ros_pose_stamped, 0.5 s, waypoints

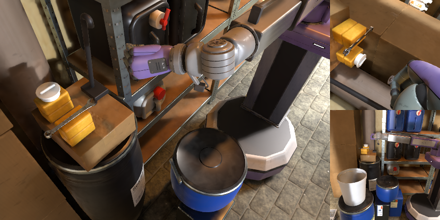R 805 -223 1182, -28 -92 -27, 96 -28 -5, 3, tips 15 12 122, 19 32 74, 5 29 74, -8 25 72, -19 28 71. Camera 1140 161 1594, -49 -39 -78, -64 77 2
pose: {position: {x: 0.8046, y: -0.2231, z: 1.1822}, orientation: {x: 0.628, y: 0.492, z: -0.495, w: 0.346}}
gripper: {position: 0.0027}
thumb: {thumb_x: 0.0150, thumb_y: 0.0124, thumb_z: 0.1215}
index: {index_x: 0.0192, index_y: 0.0316, index_z: 0.0736}
middle: {middle_x: 0.0053, middle_y: 0.0287, middle_z: 0.0740}
ring: {ring_x: -0.0079, ring_y: 0.0252, ring_z: 0.0724}
little: {little_x: -0.0187, little_y: 0.0280, little_z: 0.0714}

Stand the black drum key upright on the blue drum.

pose: {position: {x: 0.8450, y: -0.3392, z: 1.1192}, orientation: {x: 0.498, y: 0.292, z: -0.670, w: 0.467}}
gripper: {position: 0.0025}
thumb: {thumb_x: 0.0151, thumb_y: 0.0125, thumb_z: 0.1216}
index: {index_x: 0.0191, index_y: 0.0312, index_z: 0.0742}
middle: {middle_x: 0.0053, middle_y: 0.0283, middle_z: 0.0747}
ring: {ring_x: -0.0079, ring_y: 0.0255, ring_z: 0.0738}
little: {little_x: -0.0162, little_y: 0.0281, little_z: 0.0694}
